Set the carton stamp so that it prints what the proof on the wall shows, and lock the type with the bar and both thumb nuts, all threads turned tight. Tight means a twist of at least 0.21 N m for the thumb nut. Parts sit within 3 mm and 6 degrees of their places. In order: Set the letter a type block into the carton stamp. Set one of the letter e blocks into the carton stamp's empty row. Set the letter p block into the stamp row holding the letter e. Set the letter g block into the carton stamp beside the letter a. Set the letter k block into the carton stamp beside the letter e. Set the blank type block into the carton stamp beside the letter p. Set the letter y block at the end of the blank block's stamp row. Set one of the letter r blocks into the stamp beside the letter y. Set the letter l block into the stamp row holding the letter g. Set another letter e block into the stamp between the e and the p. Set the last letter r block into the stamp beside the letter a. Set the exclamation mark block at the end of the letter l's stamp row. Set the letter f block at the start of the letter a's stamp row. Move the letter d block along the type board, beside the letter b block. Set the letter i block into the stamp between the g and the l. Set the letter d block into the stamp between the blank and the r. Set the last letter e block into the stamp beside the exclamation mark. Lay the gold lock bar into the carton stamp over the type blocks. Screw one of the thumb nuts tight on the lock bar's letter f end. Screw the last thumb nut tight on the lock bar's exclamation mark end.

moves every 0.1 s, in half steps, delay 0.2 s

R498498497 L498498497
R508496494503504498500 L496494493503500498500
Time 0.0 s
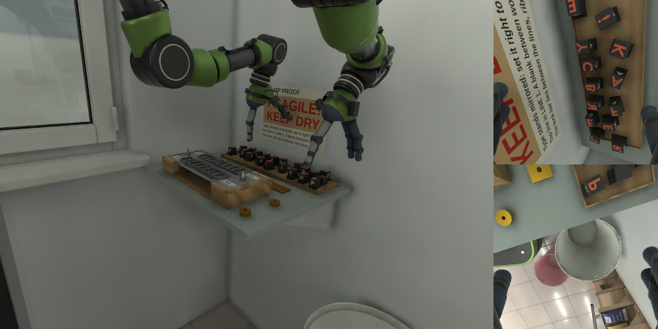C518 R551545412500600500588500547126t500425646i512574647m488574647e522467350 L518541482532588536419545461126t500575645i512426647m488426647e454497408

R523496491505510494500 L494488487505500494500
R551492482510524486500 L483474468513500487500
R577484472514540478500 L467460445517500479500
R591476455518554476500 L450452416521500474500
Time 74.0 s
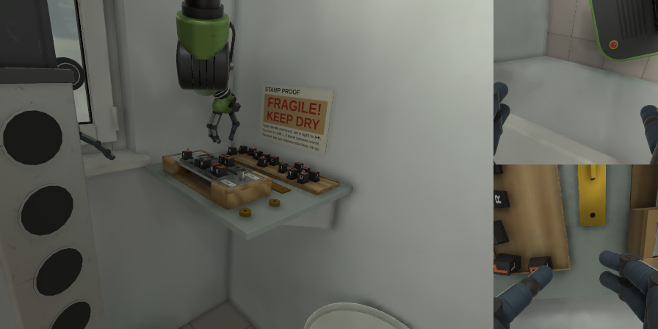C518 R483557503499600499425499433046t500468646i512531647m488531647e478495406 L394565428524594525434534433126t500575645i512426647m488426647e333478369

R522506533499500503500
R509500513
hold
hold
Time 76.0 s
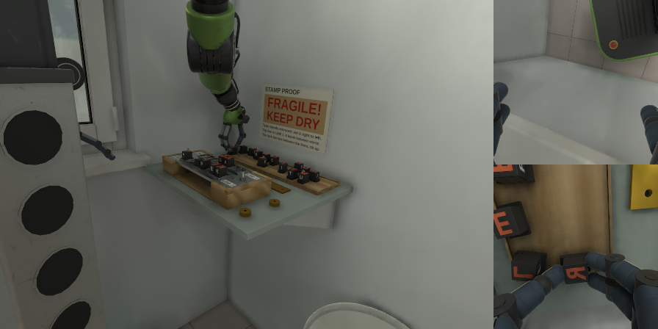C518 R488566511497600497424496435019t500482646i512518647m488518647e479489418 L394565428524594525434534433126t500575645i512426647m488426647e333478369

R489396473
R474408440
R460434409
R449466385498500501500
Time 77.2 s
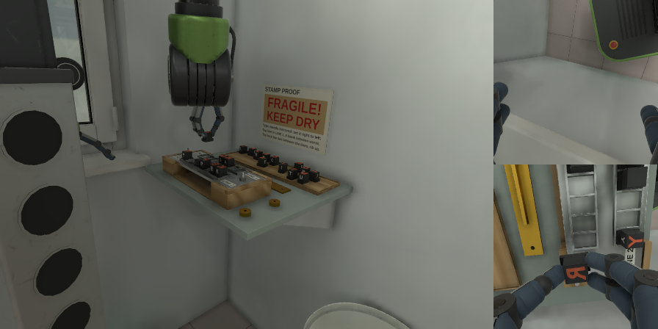C518 R467546466497600498425496434019t500482646i512518647m488518647e479503374 L394565427524594525434534433126t500575645i512426647m488426647e333478369

R469520429
R483518464
R493510486
hold
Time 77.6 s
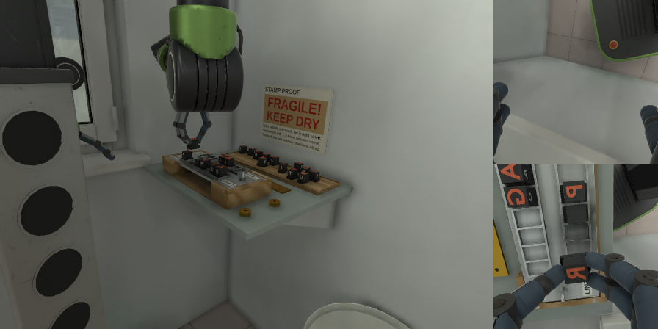C518 R461548451496600497425495434019t500482646i512518647m488518647e483503363 L394565427524594525434534433126t500575645i512426647m488426647e333478369

hold
R502500499
R502504499
R502522499
R500542500500502500500
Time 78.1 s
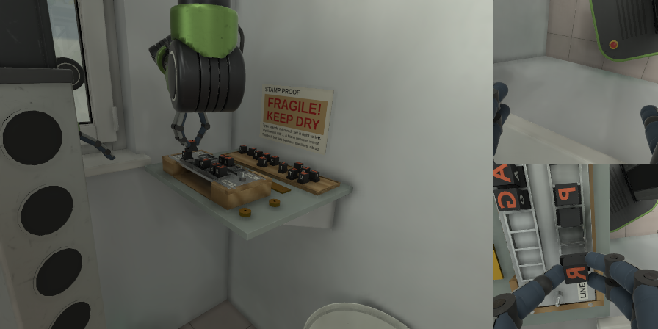C518 R461549451496600496425494434019t500482646i512518647m488518647e483503363 L394565427524594525434534433126t500575645i512426647m488426647e333478369

R500550500
R500544500
R500526500501502502500
hold
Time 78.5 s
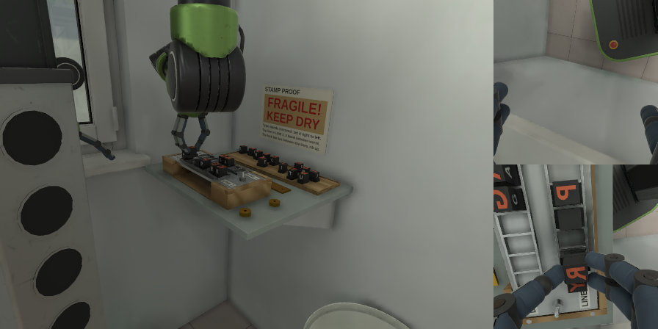C518 R461555451496600496424494435019t500482646i512518647m488518647e483503363 L394565427524594525434534433126t500575645i512426647m488426647e333478369

hold
hold
R500502500t500505499i500497499m500497499
Rt500502500i500499500m500499500
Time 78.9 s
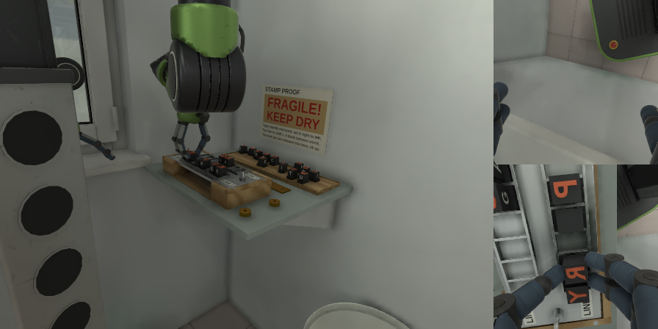C518 R461558451495600496424494436019t500482646i512518647m488518647e483503363 L394565427524594525434534433126t500575645i512426647m488426647e333478369

Rt500499500i500501500m500501500
R502494499t500498500i500502500m500502500
R502476499t500496500i500503500m500503500
R504458502t500495500i500504500m500504500
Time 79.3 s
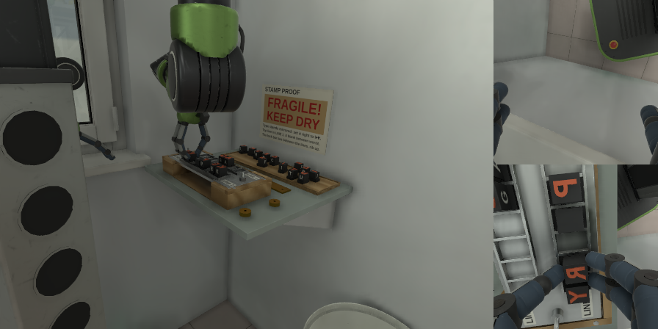C518 R461558451495600496424494436021t500480646i512519647m488519647e483503363 L394565427524594525434534433126t500575645i512426647m488426647e333478369

R511446519502502496500t500489499i500511499m500511499
R524446542504504495500t500490499i500511499m500511499
R540468570506506491500m500508499
R552494591506510491500i500504500
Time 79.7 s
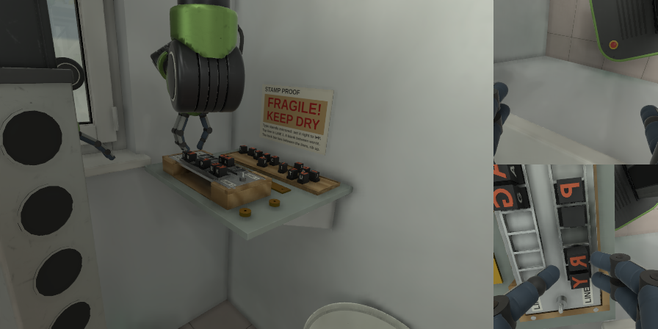C518 R462550454497600498423496436039t500471646i512527647m488527647e482503365 L394565427524594525434534433126t500575645i512426647m488426647e333478369

R559514600508510490500
R560520607509510489500
R562520605509510489500
R562520605508510487500
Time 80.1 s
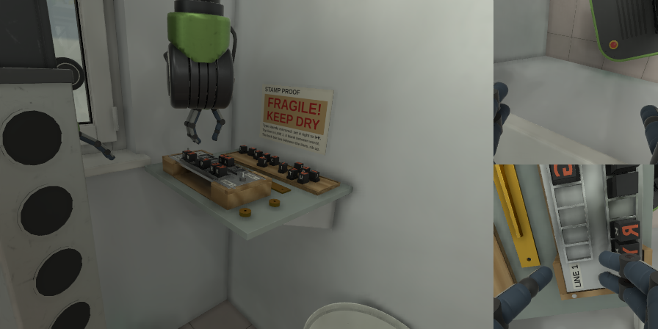C518 R472550471502600502420503441046t500468645i512531647m488531646e478503377 L394565427524594525434534433126t500575645i512426647m488426647e333478369

R561520604508510487500
R561520604510510486500
R559520605511510488500
R559520605509510489500
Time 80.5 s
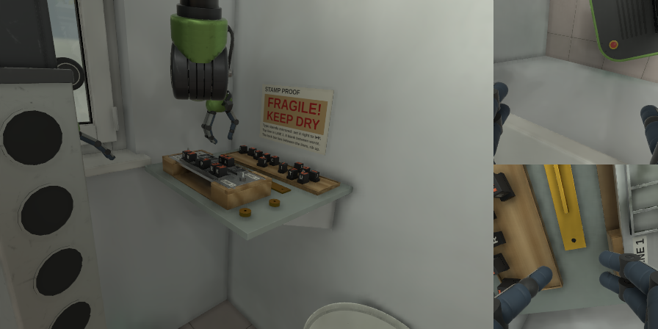C518 R482554490510599506416511446046t500468645i512531647m488531646e477500392 L394565427524594525434534433126t500575645i512426647m488426647e333478369

R560520602508510487500
R557518599508510487500
R548514581508508490500
R534510561505506494500
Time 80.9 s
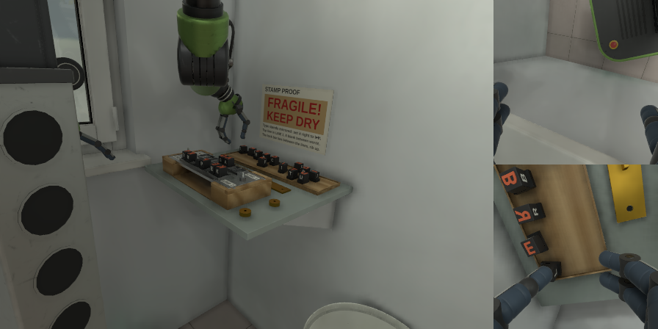C518 R493558509517598509414520452046t500468645i512531647m488531646e477493410 L394565428524594525434534433126t500575645i512426647m488426647e333478369

R521506534504504495500
hold
hold
hold
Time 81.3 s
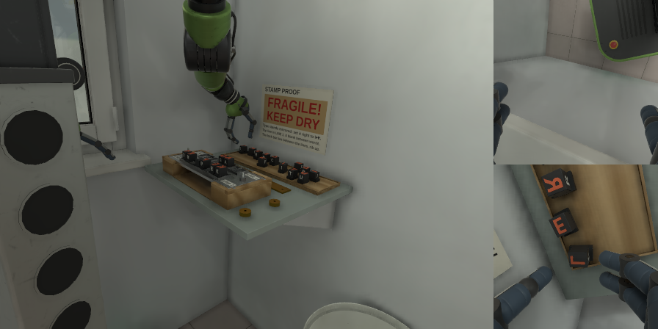C518 R498559517521597511414524455046t500468645i512531647m488531646e477488420 L394565428524594525434534433126t500575645i512426647m488426647e333478369

hold
hold
hold
R501516497t500505500i500495500m500495500
R501536497
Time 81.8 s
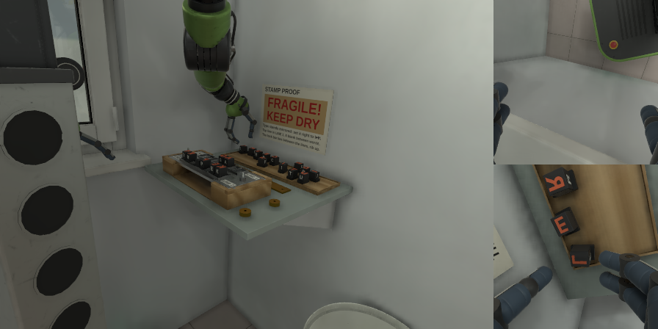C518 R497559517521597511414524455046t500468645i512531647m488531646e477488420 L394565428524594525434534433126t500575645i512426647m488426647e333478369

R501548497i500495500
R502546499t500505500i500495500m500495500
R501532497t500504500i500495500m500496500
Rt500504500i500495500m500495500
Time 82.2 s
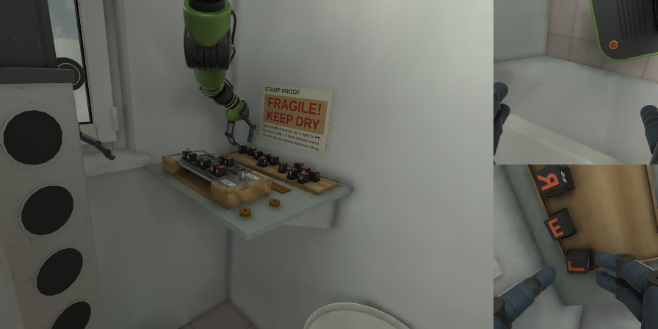C518 R497565517521597511414524455037t500473645i512526647m488526646e477486423 L394565428524594525434534433126t500575645i512426647m488426647e333478369

Rt500504500i500495500m500496500
Rt500504500i500495500m500496500
Rt500504500i500495500m500496500
Rt500504500i500495500m500496500
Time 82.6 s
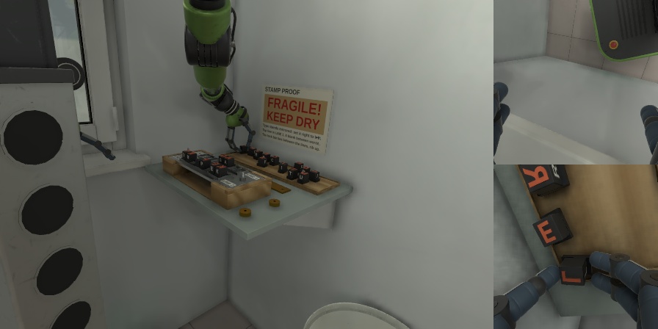C518 R497569517521597511414524455026t500477645i512521647m488521646e476485423 L394565428524594525434534433126t500575645i512426647m488426647e333478369

R502496499t500499500i500499500m500496500
R502492499t500501500i500498499m500499500
R502472499t500504499i500496499m500498499
R498454494500504500500t500506498
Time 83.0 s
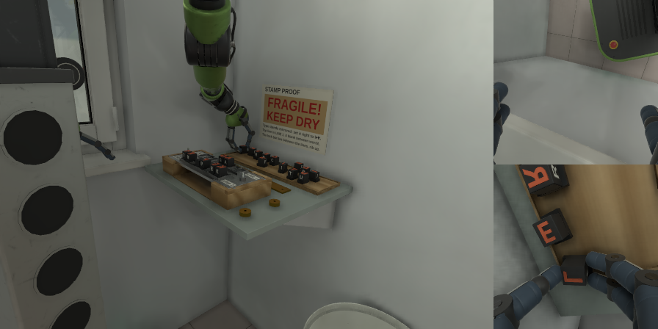C518 R497568517521597511414524455022t500479646i512518647m488518647e477485423 L394565428524594525434534433126t500575645i512426647m488426647e333478369

R493442478501522502500i500496499m500498499
R485448460499544503500t500504499m500497499
R477470441499568503500i500495498
R473490431498582501500m500496499
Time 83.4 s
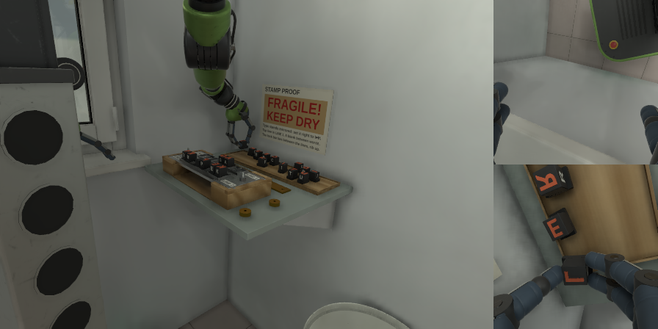C518 R497561515522597510411524461020t500481645i512518647m488519646e476488420 L394565428524594525434534433126t500575645i512426647m488426647e333478369

R473502436498578501500
R480504449498562501500
R490502468498538501500
hold
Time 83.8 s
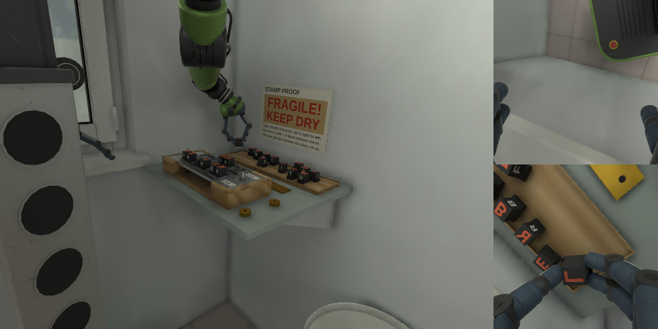C518 R492559505522597500403522503020t500480645i512517647m488518646e473485423 L394565428524594525434534433126t500575645i512426647m488426647e333478369

R500500493
hold
hold
R501498497
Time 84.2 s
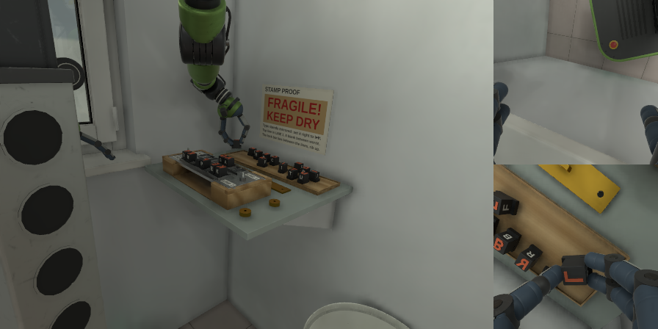C518 R491559502522598497404522515020t500480645i512517647m488518646e473485424 L394565428524594525434534433126t500575645i512426647m488426647e333478369

hold
R501508497501502502500
R501528497502506506500
R501542497503508508500
R502546496503506508500
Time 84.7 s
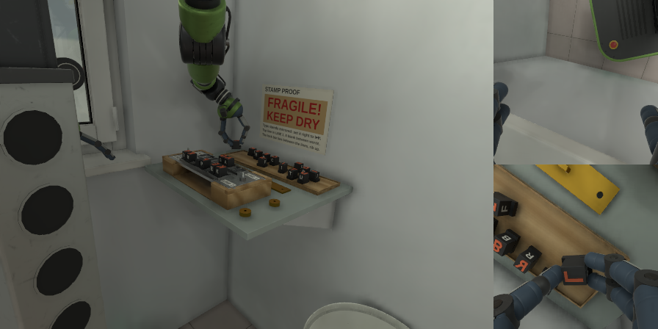C518 R491561502521598496404521516020t500480645i512517647m488518646e473484425 L394565428524594525434534433126t500575645i512426647m488426647e333478369

R501536497502504506500
R501520497
hold
hold
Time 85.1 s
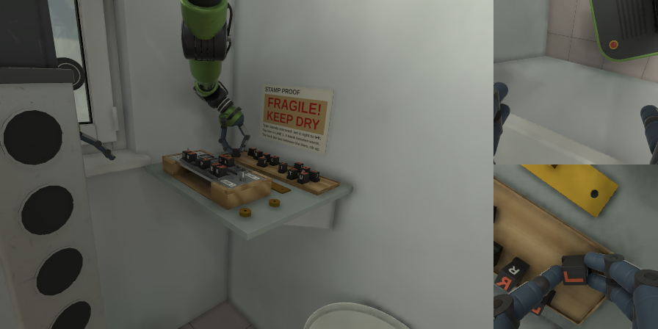C518 R491568502517599497403517519020t500480645i512517647m488518646e474481428 L394565428524594525434534433126t500575645i512426647m488426647e333478369

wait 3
R501500497t500503499i500498499m500498499
R501500497t500501500i500499500m500499500
Rt500499500i500501500m500501500
R501492497t500498500i500502500m500502500
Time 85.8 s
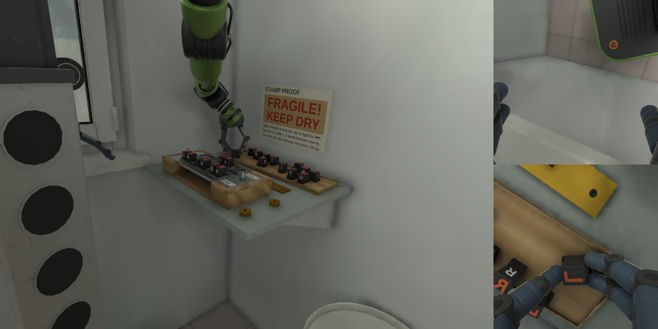C518 R491568502517599497403517519020t500480645i512518647m488518646e474481428 L394565428524594525434534433126t500575645i512426647m488426647e333478369

R501474497503500501500t500497500i500503500m500504500
R501454497506502501500t500496500i500504500m500505500
R502440496514520503500t500490500i500512500m500511500
R504440495521542505500
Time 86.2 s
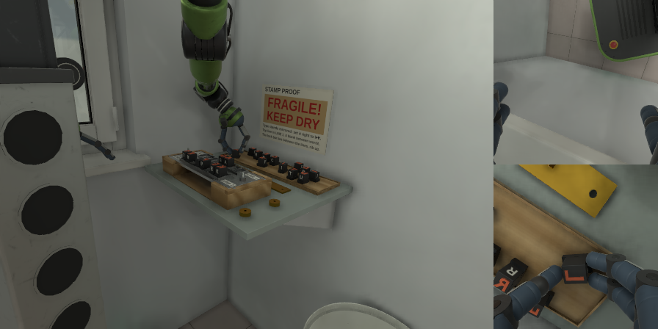C518 R491566502516599498403517519025t500478645i512520647m488521646e474484425 L394565428524594525434534433126t500575645i512426647m488426647e333478369

R504458495527566511500
R502480496530580516500t500497500
R500496493532588522500
R496500491532590526500
